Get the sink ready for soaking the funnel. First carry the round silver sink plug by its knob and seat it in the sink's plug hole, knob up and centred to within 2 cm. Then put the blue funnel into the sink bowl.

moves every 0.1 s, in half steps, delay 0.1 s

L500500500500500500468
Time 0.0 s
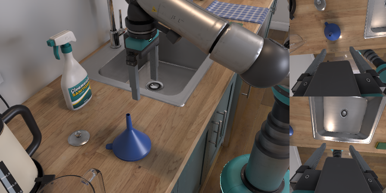C539 R535585478499600500549501587080e599547488 L498604382500600499549500587080e553570353

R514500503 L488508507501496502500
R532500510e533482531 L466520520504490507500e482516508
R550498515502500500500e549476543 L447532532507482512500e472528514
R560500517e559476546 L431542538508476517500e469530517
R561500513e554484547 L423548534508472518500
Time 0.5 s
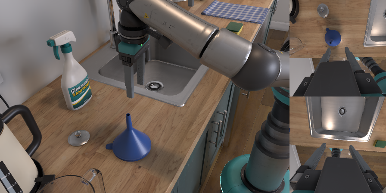C539 R543585480499600501549500587080e605544493 L489609386494600503540500592048e550573355

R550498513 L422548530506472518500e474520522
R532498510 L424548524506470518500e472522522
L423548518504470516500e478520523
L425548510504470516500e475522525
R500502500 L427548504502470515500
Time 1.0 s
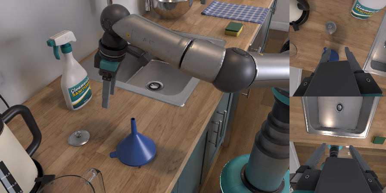C539 R552585483499600501549500587080e616541501 L469623392478597503514500599048e542579362

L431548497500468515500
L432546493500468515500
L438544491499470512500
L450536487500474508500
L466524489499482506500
